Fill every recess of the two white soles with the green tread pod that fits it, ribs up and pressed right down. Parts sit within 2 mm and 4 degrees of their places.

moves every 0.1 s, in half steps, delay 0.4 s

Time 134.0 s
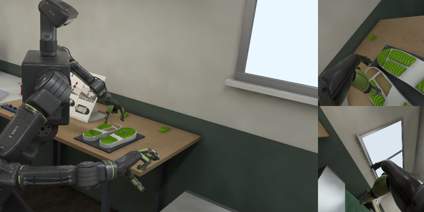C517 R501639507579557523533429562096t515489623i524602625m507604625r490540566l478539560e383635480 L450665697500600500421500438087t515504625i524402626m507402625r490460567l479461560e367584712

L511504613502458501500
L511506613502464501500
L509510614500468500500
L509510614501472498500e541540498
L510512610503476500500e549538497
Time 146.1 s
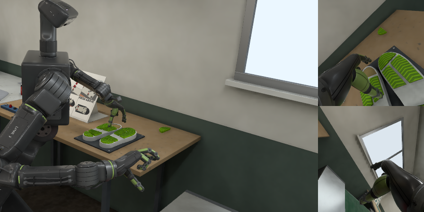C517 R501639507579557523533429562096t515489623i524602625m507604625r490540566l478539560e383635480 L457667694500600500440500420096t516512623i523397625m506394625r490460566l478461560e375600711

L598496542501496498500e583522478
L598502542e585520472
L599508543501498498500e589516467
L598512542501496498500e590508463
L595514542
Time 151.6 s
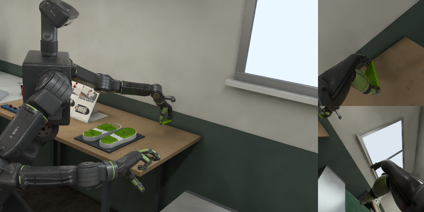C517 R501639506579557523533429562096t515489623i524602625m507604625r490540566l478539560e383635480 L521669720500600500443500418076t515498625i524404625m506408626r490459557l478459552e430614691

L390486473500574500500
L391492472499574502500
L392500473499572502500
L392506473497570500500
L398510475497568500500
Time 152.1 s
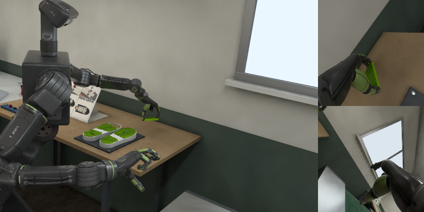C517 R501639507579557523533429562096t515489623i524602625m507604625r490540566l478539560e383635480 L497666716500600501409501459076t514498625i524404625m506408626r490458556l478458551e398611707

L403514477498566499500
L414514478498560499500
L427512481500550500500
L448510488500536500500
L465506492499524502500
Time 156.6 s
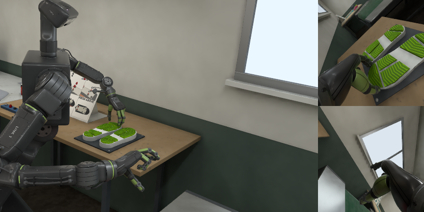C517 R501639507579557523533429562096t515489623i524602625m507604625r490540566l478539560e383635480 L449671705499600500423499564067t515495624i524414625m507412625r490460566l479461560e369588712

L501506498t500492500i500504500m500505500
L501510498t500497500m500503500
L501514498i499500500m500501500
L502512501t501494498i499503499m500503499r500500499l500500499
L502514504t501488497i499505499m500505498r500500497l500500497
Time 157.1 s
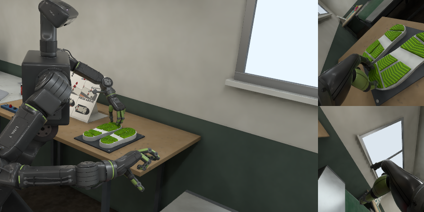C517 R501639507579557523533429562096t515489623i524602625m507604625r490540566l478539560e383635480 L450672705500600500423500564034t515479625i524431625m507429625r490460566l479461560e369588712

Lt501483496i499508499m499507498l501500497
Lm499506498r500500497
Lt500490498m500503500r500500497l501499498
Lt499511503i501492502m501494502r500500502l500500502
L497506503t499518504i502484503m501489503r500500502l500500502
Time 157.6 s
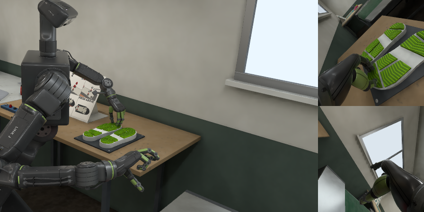C517 R501639506579557523533429562096t515489623i524602625m507604625r490540566l478539560e383635480 L450673705500600500423500564024t516474623i523435624m507434624r490460565l479461558e369590712

L497486503503498500500t499530503i502468502m500481502
L502462501501496498500t499542501i502462500m500466500r500500502l500500502
L510428503505484494500t500539498i500463496m500465499
L517402504510470490500t500522498i499482498m500477499
L520386504509466489500t500507499i499496500m500492500e471424489
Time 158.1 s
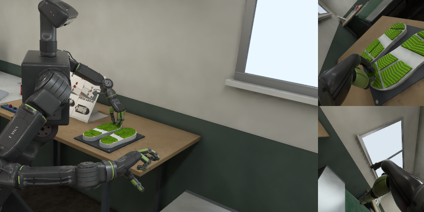C517 R501639506579557523533429562096t515489623i524602625m507604625r490540566l478539560e383635480 L450673705500600500423501564015t516466622i523437624m506434624r490460564l479461558e369590712

L523380504507468488500e469434484
L521380507507470488500
L519382505506472489500
L520380504506470487500t500499500i500501500
L520382504506468487500
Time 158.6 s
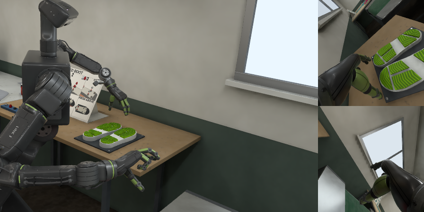C517 R501639507579557523533429562096t515489623i524602625m507604625r490540566l478539560e383635480 L454653707506600506412502548096t515512623i524393624m507395625r490460566l479461560e363574711

L523388506506462484500e494420466
L528398507505458478500e501422464
L529428506504460477500e502454478
L526462506504462477500e503504503
L525482508502464478500
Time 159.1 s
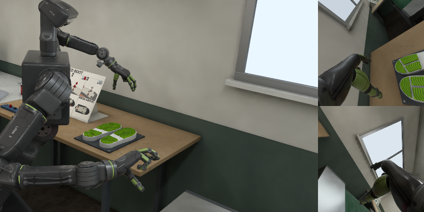C517 R501639507579557523533429562096t515489623i524602625m507604625r490540566l478539560e383635480 L460619709515597516403512521096t515510623i524396625m507396625r490460566l479461560e357556704

L525484510502464476500
L517492511503454468500
L509500505500444459500
L491506498500438450500
L468516492498438446500
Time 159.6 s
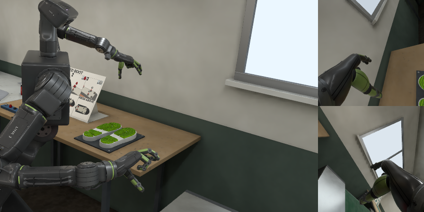C517 R501639506579557523533429562096t515489623i524602625m507604625r490540566l478539560e383635480 L467602711526592528406531486096t515510623i524396625m507396625r490460566l479461560e357550702

L456544487495442444500
L453578487491446445500
L455604489491456451500
L461620491492464460500
L471612494494474469500
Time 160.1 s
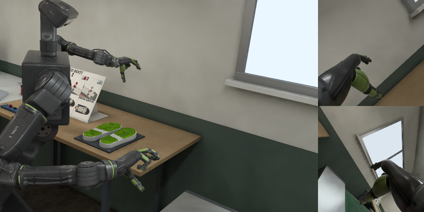C517 R501639507579557523533429562096t515489623i524602625m507604625r490540566l478539560e383635480 L467602712543578545444562445096t515510623i524396625m507396625r490460566l479461560e363573711

L479594493495482478500
L484566494494488485500
L490542497496492492500
L496522499498496496500
hold
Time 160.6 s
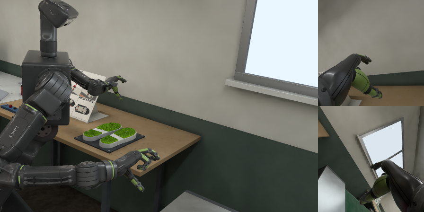C517 R501639507579557523533429562096t515489623i524602625m507604625r490540566l478539560e383635480 L456627710555560558499569428096t515510623i524396625m507396625r490460566l479461560e371601710

hold
hold
hold
hold
L502498501
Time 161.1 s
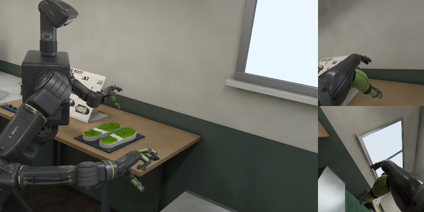C517 R501639506579557523533429562096t515489623i524602625m507604625r490540566l478539560e383635480 L454638709557557560510567426096t515510623i524396625m507396625r490460566l479461560e372610707

hold
L502500501
hold
hold
hold
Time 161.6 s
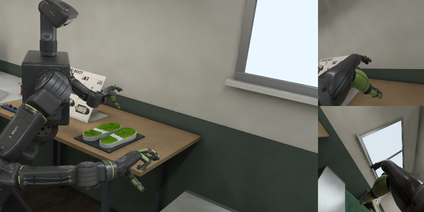C517 R501639506579557523533429562096t515489623i524602625m507604625r490540566l478539560e383635480 L454638709556557560510567426096t515510623i524396625m507396625r490460566l479461560e372610708

hold
hold
hold
hold
hold
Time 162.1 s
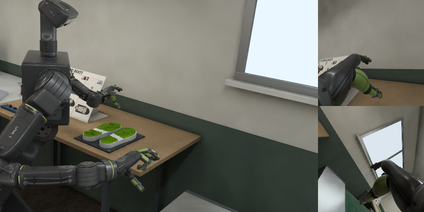C517 R501639506579557523533429562096t515489623i524602625m507604625r490540566l478539560e383635480 L454638709556557560510567426096t515510623i524396625m507396625r490460566l479461560e372610708

done
